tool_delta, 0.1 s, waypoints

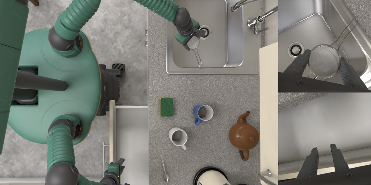R -59 1207 -353, 25 95 17, -1 18 -98, 29. L 293 1139 265, 41 90 -17, -64 15 -76, 66. Base. Camera 1366, 3 100 1, 100 -3 0

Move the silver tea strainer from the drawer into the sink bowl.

R410537498501497501500 L473441576507497489490 B500500500
